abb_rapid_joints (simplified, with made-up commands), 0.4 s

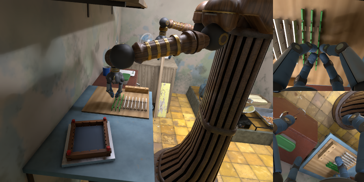R joints 97 83 -86 146 89 -98 -42, 372 -414 297, 0 0 -100, 0 100 0, 157, tips 0 -89 179, 89 0 179, 0 88 179, -88 0 179. L joints 35 79 -107 104 75 -77 -47, 619 84 90, 0 0 -100, 51 86 0, 16, tips 0 18 179, 18 0 179, 0 -18 179, -18 0 179. Torso joints 457. Base. Camera 262 1150 665, 17 -89 -43, -97 -22 8
T_ROB_R: MoveAbsJ [97.5,82.9,-85.8,145.7,89.4,-98.2,-42.1], v10, fine, tool0;
T_ROB_R: g_MoveTo 157.4;
T_ROB_R: Set_thumb [0.0,-88.9,179.2];
T_ROB_R: Set_index [88.7,0.0,178.7];
T_ROB_R: Set_middle [0.0,88.1,178.8];
T_ROB_R: Set_ring [-88.1,0.0,178.8];
T_ROB_L: MoveAbsJ [34.6,79.0,-106.6,104.5,74.9,-77.2,-47.5], v10, fine, tool0;
T_ROB_L: g_MoveTo 16.2;
T_ROB_L: Set_thumb [0.0,18.0,179.1];
T_ROB_L: Set_index [17.8,-0.2,178.9];
T_ROB_L: Set_middle [0.2,-17.8,178.8];
T_ROB_L: Set_ring [-17.9,-0.3,178.9];
Set_torso [457.3];
Set_base [0.0,0.0,0.0];

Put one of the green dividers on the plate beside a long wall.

T_ROB_R: MoveAbsJ [97.5,82.9,-85.7,145.8,89.4,-98.2,-42.1], v10, fine, tool0;
T_ROB_R: g_MoveTo 157.5;
T_ROB_R: Set_thumb [0.0,-89.3,179.6];
T_ROB_R: Set_index [89.1,0.0,178.7];
T_ROB_R: Set_middle [0.0,88.4,178.7];
T_ROB_R: Set_ring [-88.4,0.0,178.7];
T_ROB_L: MoveAbsJ [32.5,77.8,-107.8,102.4,73.7,-75.5,-52.3], v80, fine, tool0;
T_ROB_L: g_MoveTo 16.7;
T_ROB_L: Set_thumb [0.0,18.6,179.3];
T_ROB_L: Set_index [18.5,-0.2,179.2];
T_ROB_L: Set_middle [0.2,-18.0,178.9];
T_ROB_L: Set_ring [-18.5,-0.3,179.2];
Set_base [0.1,-0.1,0.0];
